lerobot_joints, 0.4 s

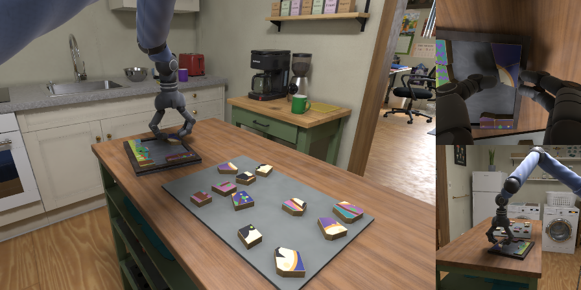R joints 124 -9 -126 90 -49 32 -156, 735 234 39, 3 0 -100, 97 -24 3, 40, tips 0 -32 159, 15 30 160, -15 30 160. Torso joints 580. Base. Camera 259 -584 403, 60 70 -39, 76 -65 0
{"j1.pos": 124.2, "j2.pos": -8.7, "j3.pos": -126.1, "j4.pos": 89.5, "j5.pos": -48.9, "j6.pos": 32.2, "j7.pos": -156.3, "grip.pos": 26, "thumb_x.pos": 0.0, "thumb_y.pos": -31.8, "thumb_z.pos": 158.6, "index_x.pos": 15.2, "index_y.pos": 30.5, "index_z.pos": 160.3, "middle_x.pos": -15.2, "middle_y.pos": 30.1, "middle_z.pos": 160.1, "t1.pos": 580.5, "forward.pos": 0.0, "left.pos": 0.0, "turn_left.pos": 0.0}

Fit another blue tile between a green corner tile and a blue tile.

{"j1.pos": 124.5, "j2.pos": -2.7, "j3.pos": -122.3, "j4.pos": 95.5, "j5.pos": -54.0, "j6.pos": 29.5, "j7.pos": -136.9, "grip.pos": 26, "thumb_x.pos": 0.0, "thumb_y.pos": -31.9, "thumb_z.pos": 158.6, "index_x.pos": 15.2, "index_y.pos": 30.6, "index_z.pos": 160.2, "middle_x.pos": -15.2, "middle_y.pos": 30.2, "middle_z.pos": 160.0, "t1.pos": 580.4, "forward.pos": -0.1, "left.pos": 0.0, "turn_left.pos": 0.0}
